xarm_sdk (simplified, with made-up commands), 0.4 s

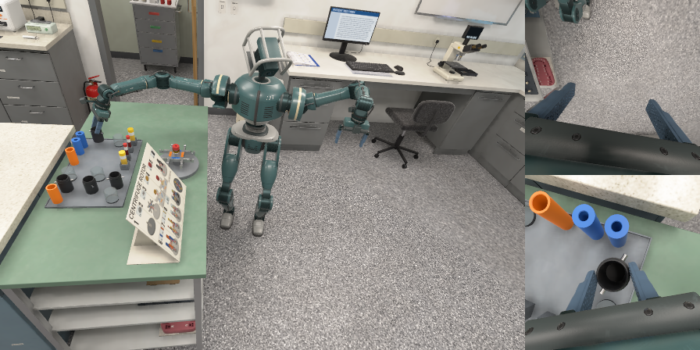R 321 -810 110, 29 -32 -90, -72 -69 1, 50. L 335 473 285, 0 0 -100, 0 100 0, 110. Base. Camera 1546 64 1034, -76 1 -65, -9 99 13
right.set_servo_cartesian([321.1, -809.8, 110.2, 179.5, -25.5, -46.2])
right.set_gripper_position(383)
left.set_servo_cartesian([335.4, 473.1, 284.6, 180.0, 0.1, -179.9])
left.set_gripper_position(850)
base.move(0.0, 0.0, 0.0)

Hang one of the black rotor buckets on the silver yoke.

right.set_servo_cartesian([322.8, -804.1, 115.6, 179.5, -25.5, -46.2])
right.set_gripper_position(309)
left.set_servo_cartesian([335.3, 473.2, 284.5, 180.0, 0.1, -179.9])
base.move(0.1, 0.0, 0.0)
